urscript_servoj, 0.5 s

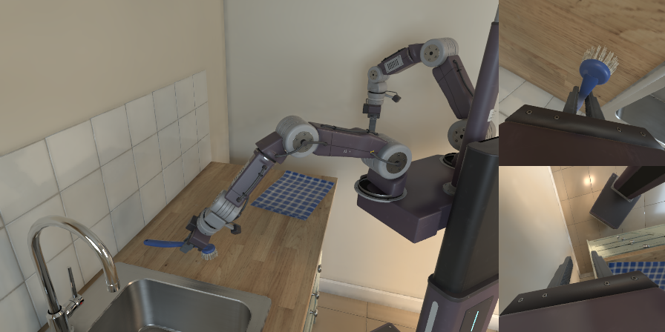R joints -5 28 94 0 58 -40, 455 -154 200, 0 -1 -100, -70 71 0, 44. L joints 79 65 75 70 32 -84, 294 721 51, 57 30 -76, -72 63 -29, 17. Torso joints 776. Camera -604 945 744, 81 -40 -43, -45 -89 -1
servoj([-0.0831, 0.4953, 1.6409, -0.0049, 1.0066, -0.6938]) # right
rq_move(153) # right
servoj([1.3858, 1.1342, 1.3073, 1.2233, 0.5640, -1.4606]) # left
rq_move(216) # left
set_torso([0.776])

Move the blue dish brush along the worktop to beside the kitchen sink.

servoj([1.6331, 0.9648, 1.6991, 1.2937, 0.6899, -1.9159]) # left
rq_move(253) # left
